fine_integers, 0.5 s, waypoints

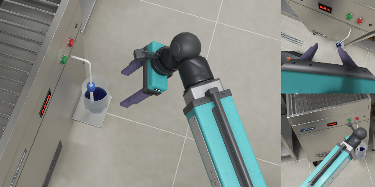R 485 -382 734, 46 15 -87, 26 -96 -3, 88. Camera 379 139 1935, 5 -39 -92, -96 -28 7
48454,-38232,73356,-29281,-3829,-7501,8800

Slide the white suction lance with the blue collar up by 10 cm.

54132,-45157,55702,-27223,-1163,-14399,6785
